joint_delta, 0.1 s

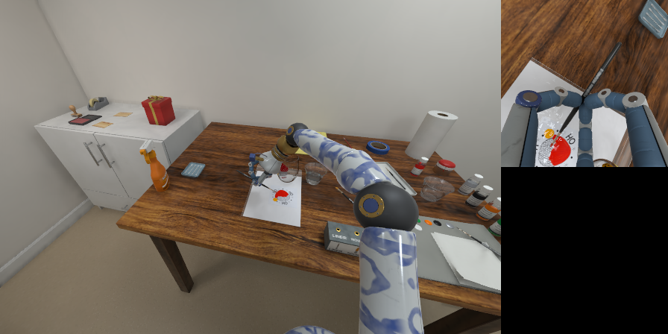R joints -6 47 44 61 1 68 19, 533 398 88, -15 53 -84, 96 27 1, 3, tips 0 -13 132, 7 5 133, -6 5 133. Torso joints 292. Base. Camera 20 187 579, 72 32 -61, 40 -91 0

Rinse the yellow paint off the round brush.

R547482514521523471482497t500504498i496497496m504496497
